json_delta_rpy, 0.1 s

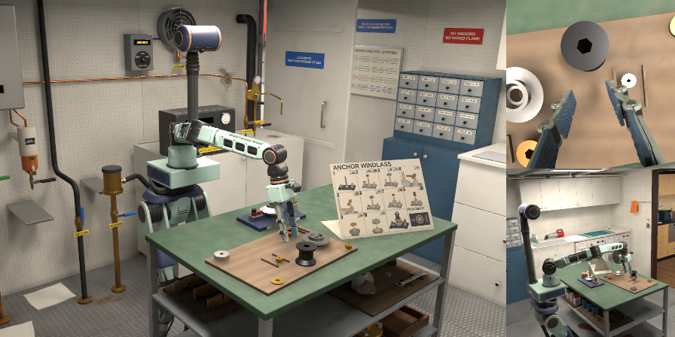R 776 -48 953, 26 6 -96, 22 -98 0, 49. Base. Camera 1873 -1194 1640, -72 64 -28, 66 75 3

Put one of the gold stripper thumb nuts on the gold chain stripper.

{"arm": {"position": {"x": 5.1, "y": -18.6, "z": -2.9}, "rotation": {"roll": 0.3, "pitch": -0.1, "yaw": -3.5}}}
